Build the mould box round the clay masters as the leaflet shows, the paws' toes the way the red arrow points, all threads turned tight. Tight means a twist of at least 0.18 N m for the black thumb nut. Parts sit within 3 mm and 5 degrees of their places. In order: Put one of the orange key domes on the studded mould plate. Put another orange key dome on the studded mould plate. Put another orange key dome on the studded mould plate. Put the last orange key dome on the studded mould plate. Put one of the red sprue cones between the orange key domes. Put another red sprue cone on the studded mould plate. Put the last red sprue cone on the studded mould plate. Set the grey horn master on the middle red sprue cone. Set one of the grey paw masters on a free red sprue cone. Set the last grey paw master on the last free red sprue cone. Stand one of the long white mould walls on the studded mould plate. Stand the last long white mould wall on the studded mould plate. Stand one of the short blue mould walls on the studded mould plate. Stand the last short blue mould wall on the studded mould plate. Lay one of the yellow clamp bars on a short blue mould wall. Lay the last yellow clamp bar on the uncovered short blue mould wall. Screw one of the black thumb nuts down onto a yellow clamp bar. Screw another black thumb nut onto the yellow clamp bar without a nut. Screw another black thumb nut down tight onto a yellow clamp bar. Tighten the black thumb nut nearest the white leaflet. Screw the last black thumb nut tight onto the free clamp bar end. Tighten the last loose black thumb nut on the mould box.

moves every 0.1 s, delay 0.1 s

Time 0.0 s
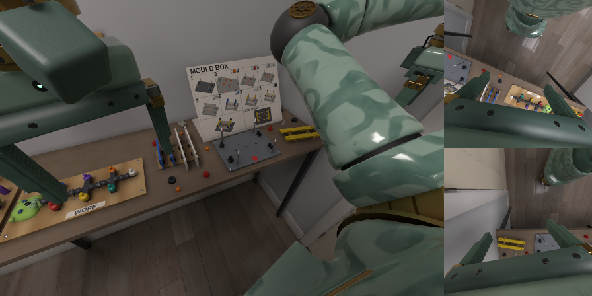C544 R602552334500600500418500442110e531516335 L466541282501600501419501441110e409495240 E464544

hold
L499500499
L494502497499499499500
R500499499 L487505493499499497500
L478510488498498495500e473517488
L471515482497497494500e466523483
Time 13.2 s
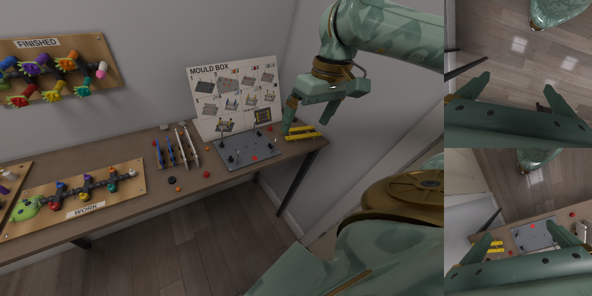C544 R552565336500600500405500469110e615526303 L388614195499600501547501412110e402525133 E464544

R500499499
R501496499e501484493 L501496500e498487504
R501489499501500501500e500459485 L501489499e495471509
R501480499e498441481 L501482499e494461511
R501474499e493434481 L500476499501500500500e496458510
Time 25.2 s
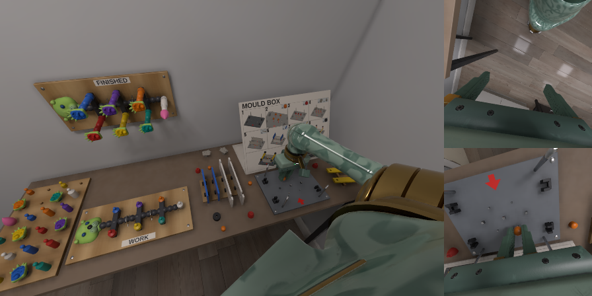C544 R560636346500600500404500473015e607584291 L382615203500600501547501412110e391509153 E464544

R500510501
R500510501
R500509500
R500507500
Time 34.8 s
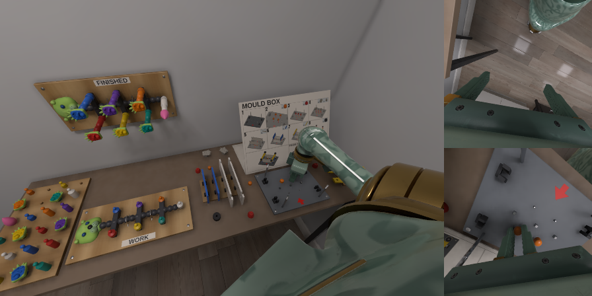C544 R571642350501600500451500413015e602594285 L382615203500600501547501412110e391509153 E464544

hold
hold
R500496500
R498486499
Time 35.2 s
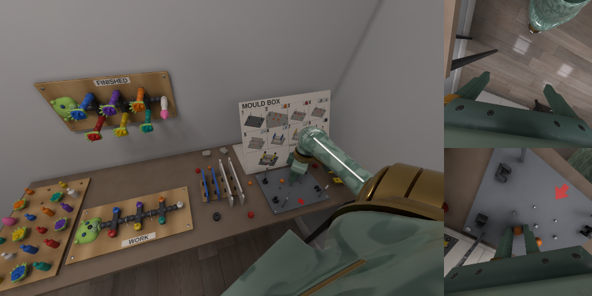C544 R571642350501600500451500413022e602593285 L382615203500600501547501412110e391509153 E464544

R490477496
R475475491
R460477487e504485519
R451482484e499487525
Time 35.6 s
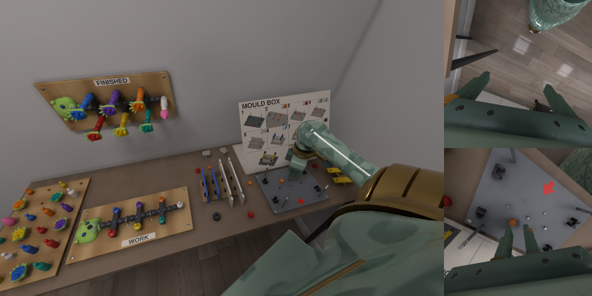C544 R566634348501600500451501413022e605588288 L382615203499600501547501412110e391509153 E464544

R447486484e493488531
R446489485e486491535
R445490490499500501514e477496537
R444490498e467503538
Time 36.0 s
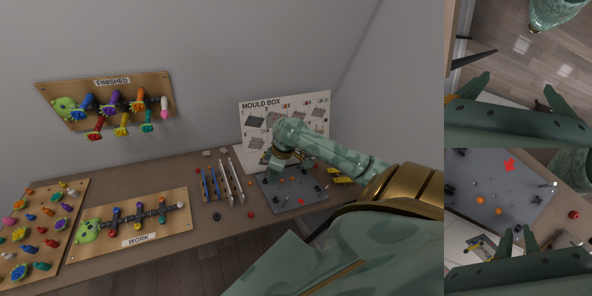C544 R544628342502600500451501413022e603583301 L382615203500600501547501412110e391509153 E464544

R444490507e457508536
R446492516e451511532
R449492525e448510527
R453494533
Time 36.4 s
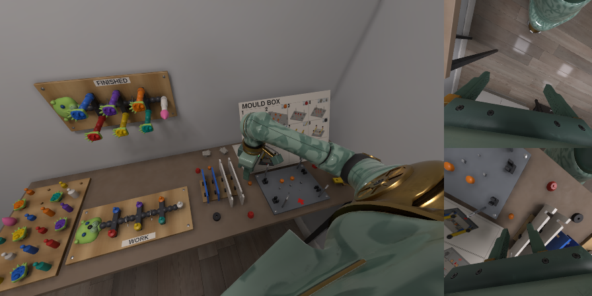C544 R518624346501600500450500413036e579586320 L382615203500600501547501412110e391509153 E464544

R456497538
R456502538e444508512
R456510534e442512503
R458523525
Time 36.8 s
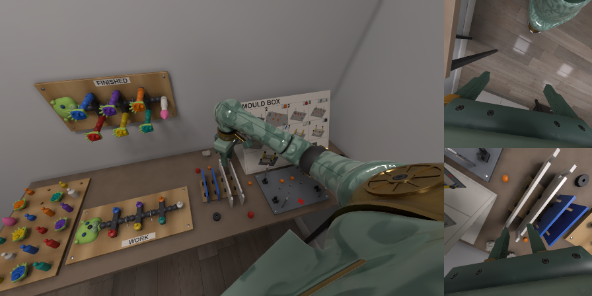C544 R499624361501600499450499413036e555589325 L382615203500600501547501412110e391509153 E464544

R463531514502499501500
R473531504
R484524499
R493512498
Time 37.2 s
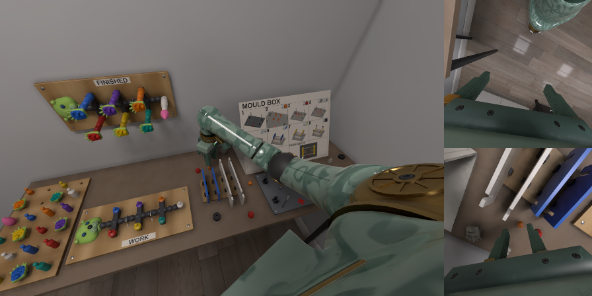C544 R487635366501600499451500413036e543593323 L382615203500600501547501412110e391509153 E464544

R498503499
hold
hold
R501507500
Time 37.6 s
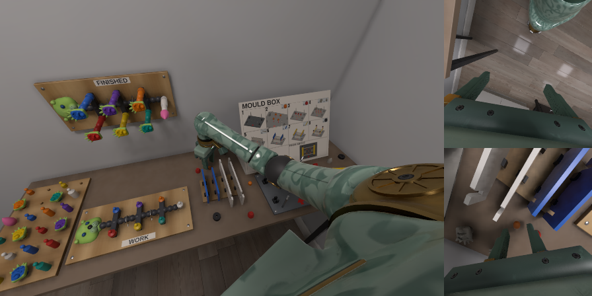C544 R485638366500600500451500413036e541594322 L382615203500600501547501412110e391509153 E464544

R502514501
R502515501
R501513501
R500507500
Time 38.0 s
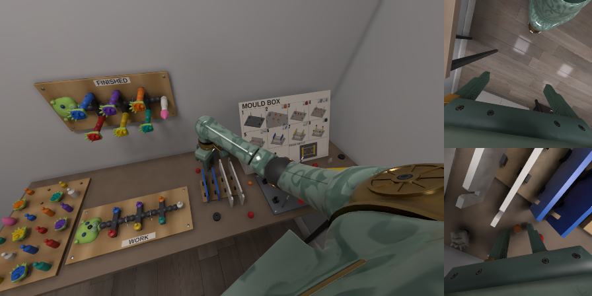C544 R485643366500600500451500413036e541595321 L382615203500600501547501412110e391509153 E464544

hold
hold
R500500500500500500474
hold
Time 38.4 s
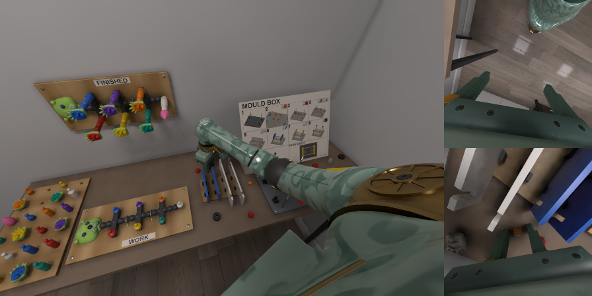C544 R485645366500600500451500413034e541595320 L382615203500600501547501412110e391509153 E464544

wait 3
R501499500500500500495
R501499500500500500504
hold
R500500499
hold
hold
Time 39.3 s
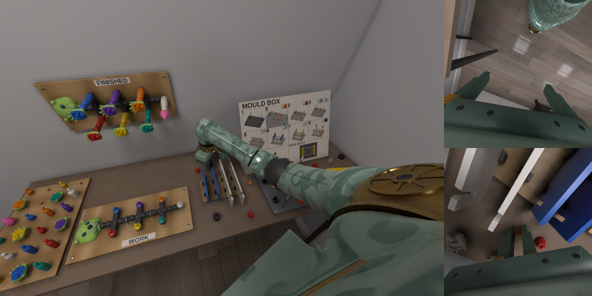C544 R485645366500600500451500413015e541595320 L382615203500600501547501412110e391509153 E464544

hold
R501487500
R502472499
R507460496
R513454492
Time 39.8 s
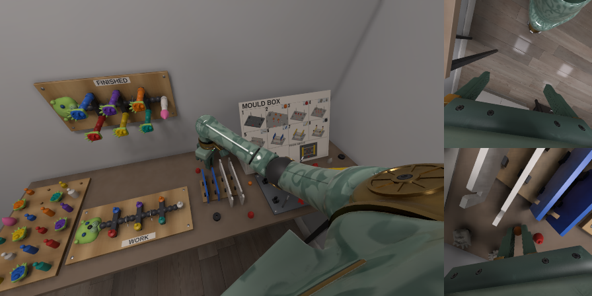C544 R486639366500600500451500413015e542594321 L382615203500600501547501412110e391509153 E464544

R523458487499501500500e535481516
R534468480e548479514
R542481476
R546491474
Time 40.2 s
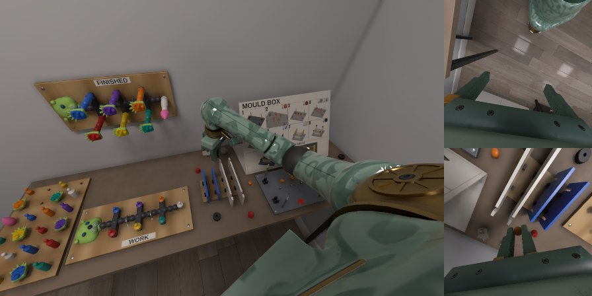C544 R495622361500600501450501413015e556588326 L382615203500600501547501412110e391509153 E464544

R548498474
R549501476e553492482
R550504478e551492477
R551507479e551489473
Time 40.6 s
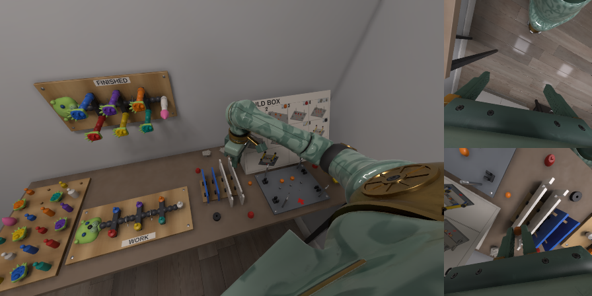C544 R515620350499600501450500413015e580583322 L382615203500600501547501412110e391509153 E464544

R551508480e549486469
R551509481e545485465
R550512482e540491459
R549515484e531502453
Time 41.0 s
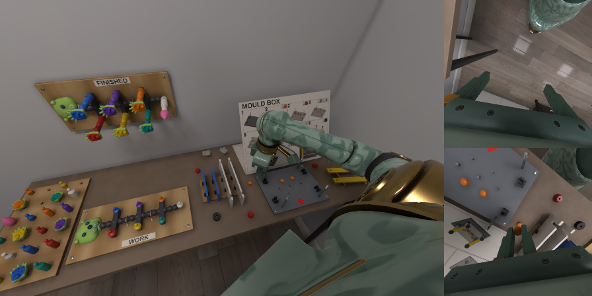C544 R539624340499600500451500413015e604578304 L382615203500600501547501412110e391509153 E464544

R549518486e521513447
R547521488
R538522491
R527521495
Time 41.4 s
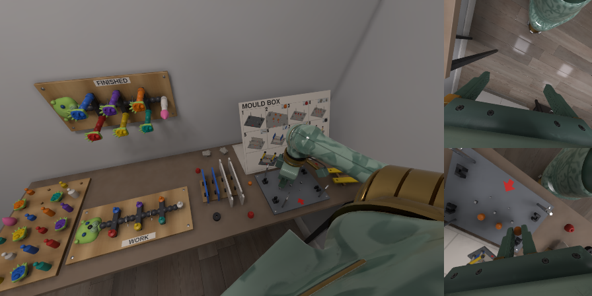C544 R556631335499600499451499413015e610583286 L382615203500600501547501412110e391509153 E464544

R514513499
R505505500
hold
hold
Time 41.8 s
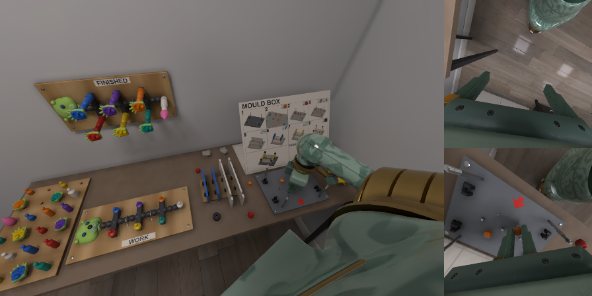C544 R563636334500600500451499413015e610586278 L382615203500600501547501412110e391509153 E464544

R500504500501500500500
R500509500501500499500
R500511500e494510495
R500510500
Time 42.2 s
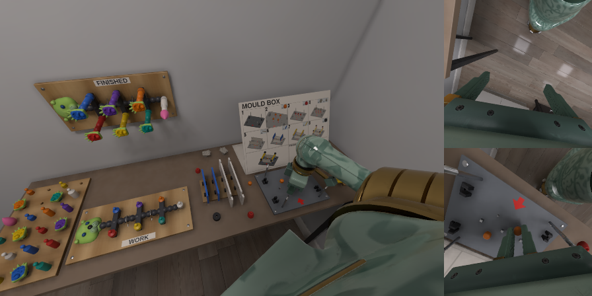C544 R563638334500600500451501413015e609588278 L382615203500600501547501412110e391509153 E464544

R500508500
R500507500
R500504500
hold
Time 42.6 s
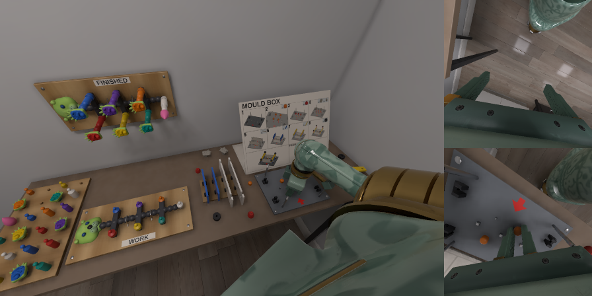C544 R563642334501600500451501413015e607591276 L382615203500600501547501412110e391509153 E464544

hold
R500501500500500500510
R500501500500500500507
hold
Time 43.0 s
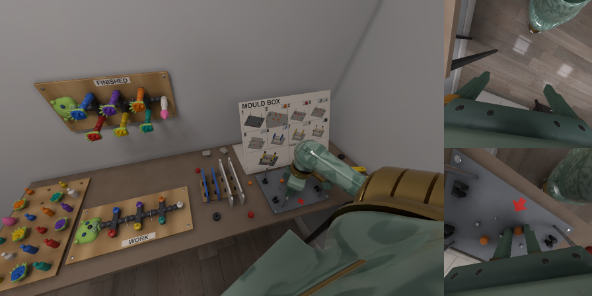C544 R563642334501600500451501413025e607591276 L382615203500600501547501412110e391509153 E464544

hold
R500495500
R500484500
R496471502500498500500
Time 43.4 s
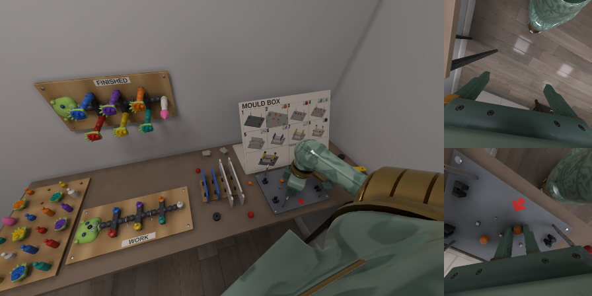C544 R563639334501600500451501413022e609589277 L382615203500600501547501412110e391509153 E464544

R488463506500496500500e510477526
R475465508500494500500
R461474508500493501500
R451486506499492501514e487482552
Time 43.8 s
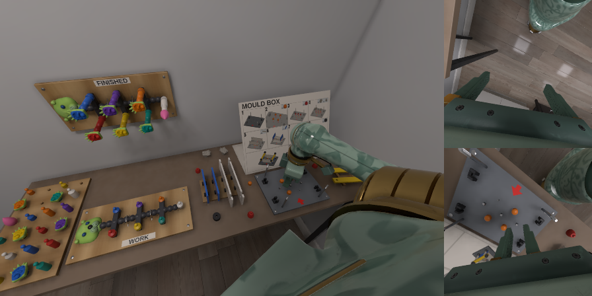C544 R553626337500600501458501409022e610578293 L382615203500600501547501412110e391509153 E464544

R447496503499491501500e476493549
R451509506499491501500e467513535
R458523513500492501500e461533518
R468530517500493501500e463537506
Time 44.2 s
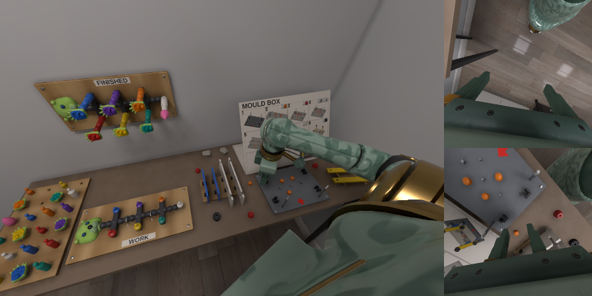C544 R535627339501600500468500405036e602578307 L382615203500600501547501412110e391509153 E464544

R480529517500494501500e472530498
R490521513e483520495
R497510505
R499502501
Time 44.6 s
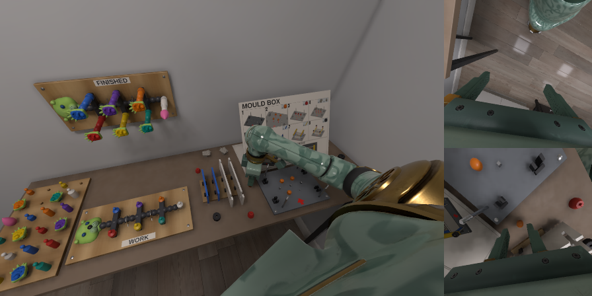C544 R528638346500600499474500403036e589591308 L382615203500600501547501412110e391509153 E464544

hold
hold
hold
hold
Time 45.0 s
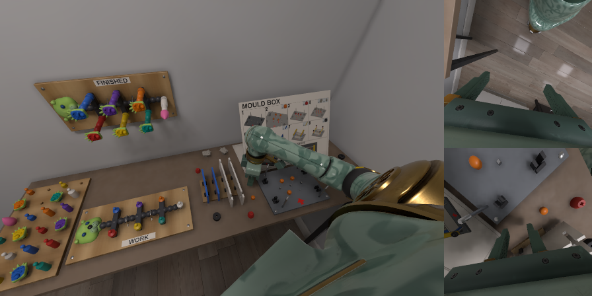C544 R528638346500600500474500403036e589591308 L382615203500600501547501412110e391509153 E464544

hold
R503493489500489500500
R505487477500476500500
R505489465500462501500e517493490
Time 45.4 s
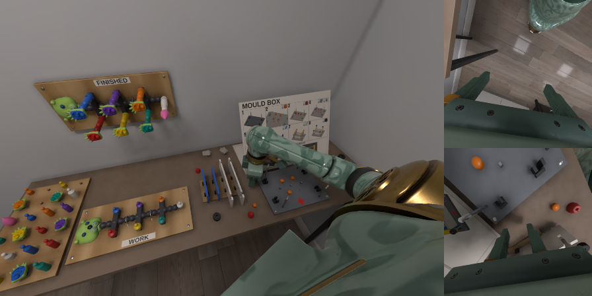C544 R528636342500600500486500401036e590590308 L382615203500600501547501412110e391509153 E464544

R503496458500454501500e514500484
R500506463500460500500e508507483
R498513474500471500500e501511483
R499511486500485500500
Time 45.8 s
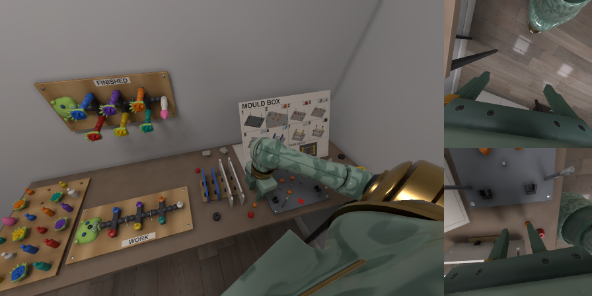C544 R529636327500600500543500410036e596589302 L382615203500600501547501412110e391509153 E464544

R500504495500495500500
hold
hold
R501506495
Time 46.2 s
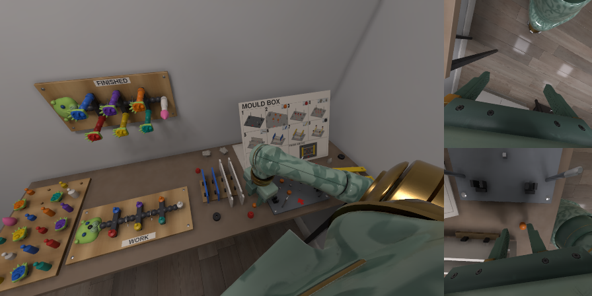C544 R529638325500600500551500414036e596592299 L382615203500600501547501412110e391509153 E464544

R501512491
R501514493
R501513497
R500509499
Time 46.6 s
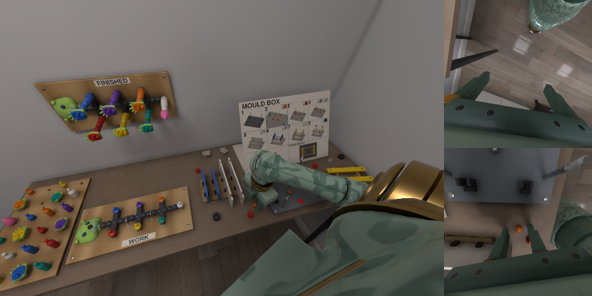C544 R529644322500600500551500414036e596594295 L382615203500600501547501412110e391509153 E464544

hold
hold
R501499500500500500474
hold
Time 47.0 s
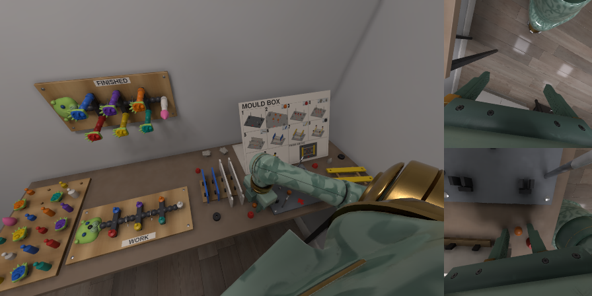C544 R529645322500600500551500414036e596595294 L382615203500600501547501412110e391509153 E464544

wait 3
R500500500500500500494
hold
hold
R503487502
R508475506e509484513
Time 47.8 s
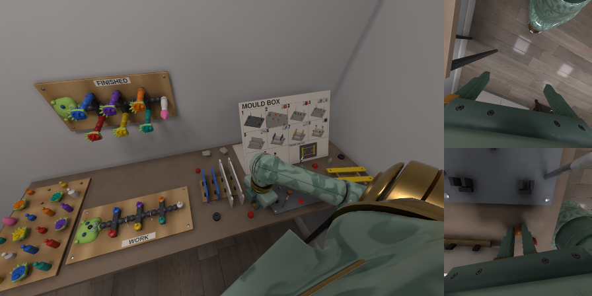C544 R529644322500600500551500414015e596595294 L382615203500600501547501412110e391509153 E464544

R518470515e516476512
R530472522e522470507
R540477523e526471495
R546484521e524480483
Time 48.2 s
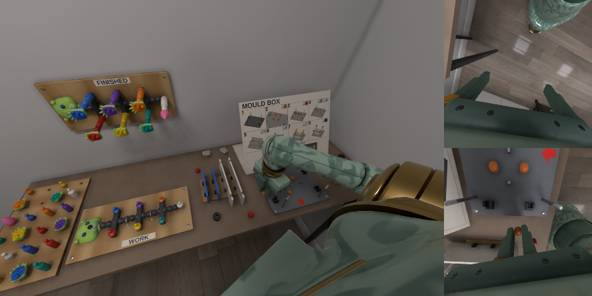C544 R541630331499600500551500414015e606582297 L382615203500600501547501412110e391509153 E464544

R549492516e519492472
R552499512e513502465
R553507508e507510462
R550513505501501498500e501514464
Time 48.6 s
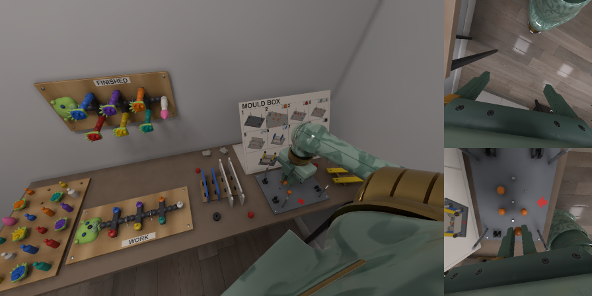C544 R563629337498600499551500414015e612582283 L382615203500600501547501412110e391509153 E464544

R539518502
R527519500
R514514499
hold
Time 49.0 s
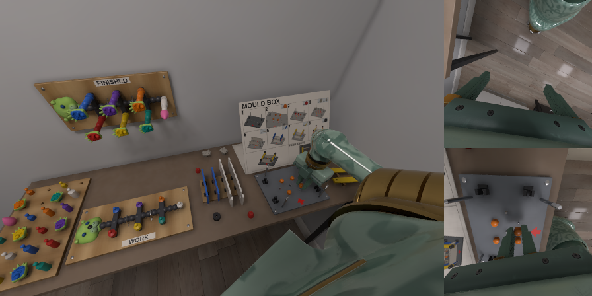C544 R575636337500600500551500414015e611586275 L382615203500600501547501412110e391509153 E464544

R500501500
hold
R500501500
R500505500
R500509500
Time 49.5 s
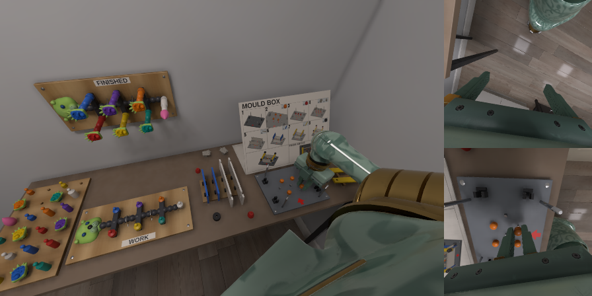C544 R575637337500600500551500414015e610587274 L382615203500600501547501412110e391509153 E464544

R500510500
R500509499
R500508499
R500507500
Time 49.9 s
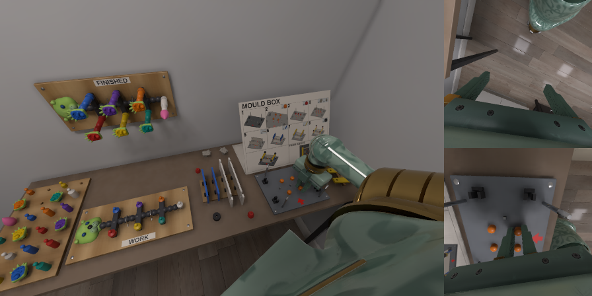C544 R575640337500600500551500414015e609589273 L382615203500600501547501412110e391509153 E464544

R500504500
hold
hold
R500500500
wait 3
R500500500500500500510
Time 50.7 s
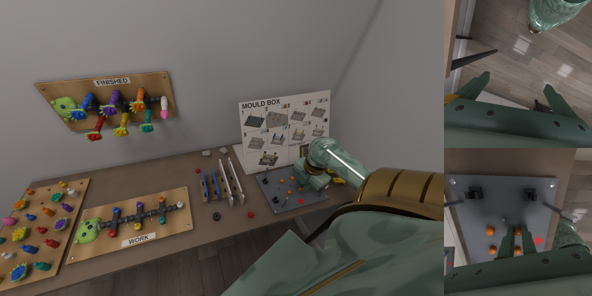C544 R575642337500600500551500414015e608590272 L382615203500600501547501412110e391509153 E464544

R500500500500500500507
hold
hold
R500496500
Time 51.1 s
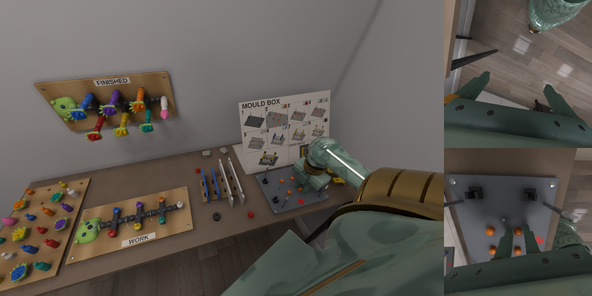C544 R575642337500600500551500414022e608590272 L382615203500600501547501412110e391509153 E464544

R498486500500499500500
R490478501500496500500
R475475503499491500500
R461476505499486500500
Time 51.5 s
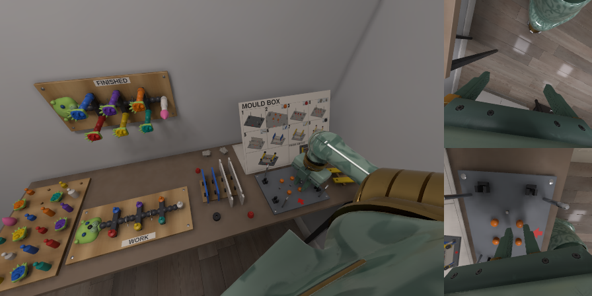C544 R570634338500600500556500417022e611585279 L382615203499600501547501412110e391509153 E464544

R452479506500482500500e496484545
R447481506500480501500e489486549
R445483506500478501500e483486552
R446485507499477501521e475491550
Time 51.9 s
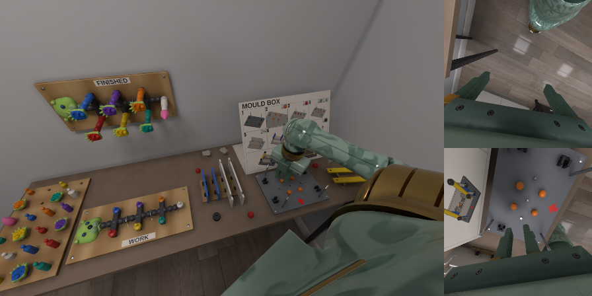C544 R548626340501600500578499437022e607577300 L382615203500600501547501412110e391509153 E464544

R446487510499476501500e465502544
R446488512500475501500e457513537
R445489514500475502500e450518532
R444491516500475502500e446518528
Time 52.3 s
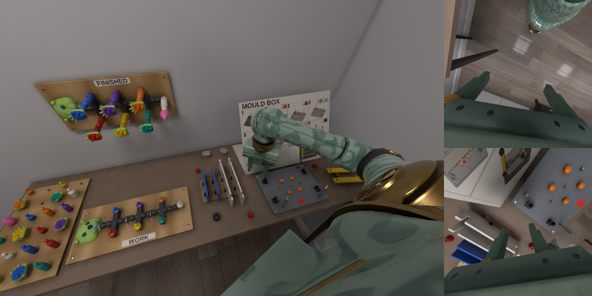C544 R528621345501600499594499465043e595579314 L382615203500600501547501412110e391509153 E464544

R445493518500474501500e443515524
R445496520501475501500e444508522
R446499521501476501500e446502518
R447504521501477501500e446502513
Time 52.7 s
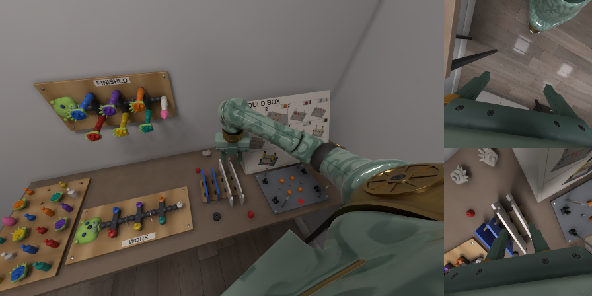C544 R502619354501600499600499505043e566584327 L382615203500600501547501412110e391509153 E464544

R448511520501478501500
R450520516501479501500
R453528510501481501500
R460532506501485501500
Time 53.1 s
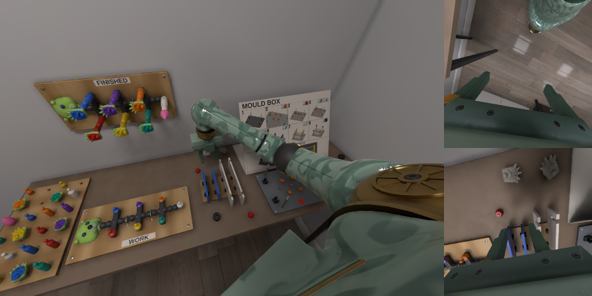C544 R481627361501600499594499535043e542589326 L382615203500600501547501412110e391509153 E464544

R470530502501491501500
R480523500
R490512500
hold
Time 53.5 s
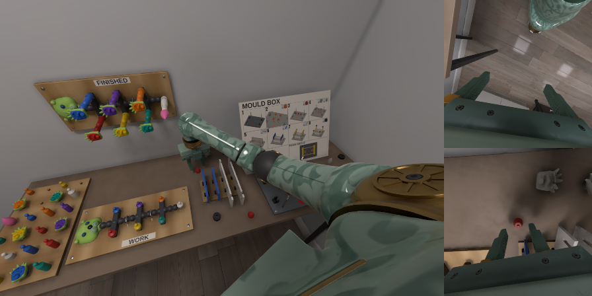C544 R472637362501600499590499543043e532590323 L382615203500600501547501412110e391509153 E464544

hold
hold
R502507500501499501500
R504515501
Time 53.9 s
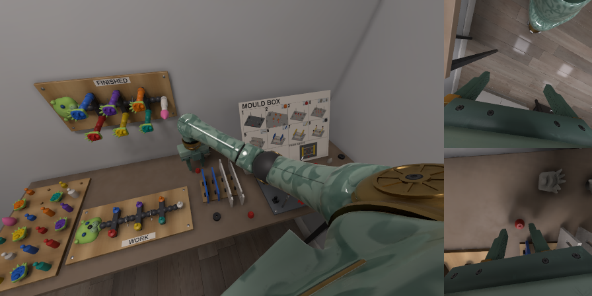C544 R472637362500600500590500543043e532590323 L382615203500600501547501412110e391509153 E464544

R503517501
R501514501
R500508500
R500503499
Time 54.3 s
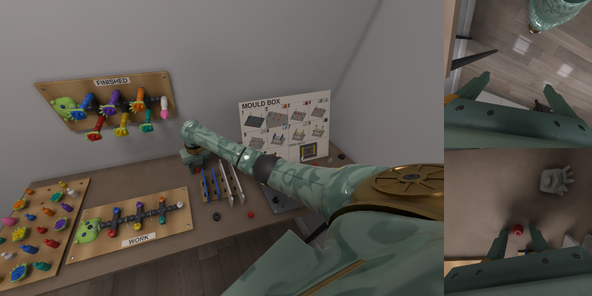C544 R473644362500600500590500543043e533592321 L382615203500600501547501412110e391509153 E464544

hold
R500499500500500500473
R500499500
hold
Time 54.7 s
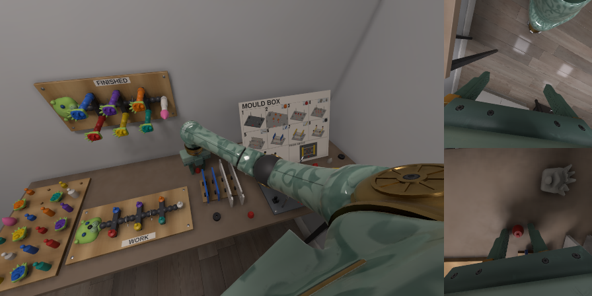C544 R473644362500600500590500543022e533592321 L382615203500600501547501412110e391509153 E464544

hold
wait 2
R502487500500501500500
R505473499
R514464497500502500500
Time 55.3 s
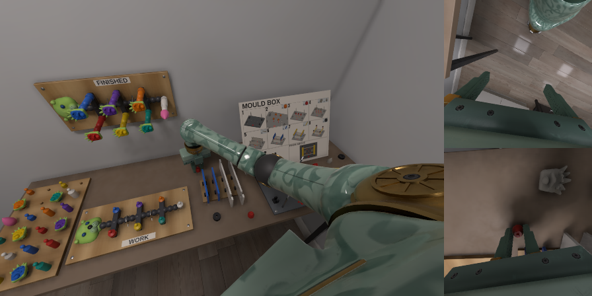C544 R473640362500600501590500543022e533592321 L382615203500600501547501412110e391509153 E464544

R524460494499502500500
R535463492499502500500
R542470490499503499500
R546478488499503499500
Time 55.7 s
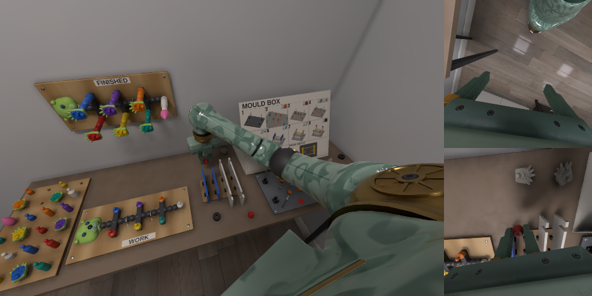C544 R485625360499600501592500540022e544590325 L382615203500600501547501412110e391509153 E464544

R548484487498503500500
R550490486498503500500e553490496
R551494485499503499500e552490490
R551499483499504499500e552490485
